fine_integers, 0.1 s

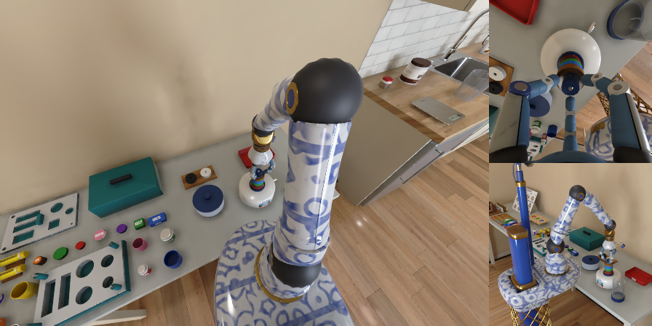R 422 -55 191, 1 0 -100, -99 -17 -1, 40, tips 0 -28 147, 24 14 147, -25 14 147. Base. Head -17 53. Camera 11 130 830, 58 -17 -80, -29 -96 0
42222,-5534,19131,-24018,20184,-57,4026,0,-2811,14681,2430,1379,14682,-2459,1408,14676,0,0,0,-2918,9197

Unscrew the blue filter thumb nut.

42208,-5521,19187,-23654,20624,-54,4030,0,-2730,14636,2383,1368,14636,-2453,1473,14607,-8,15,0,-2914,9197
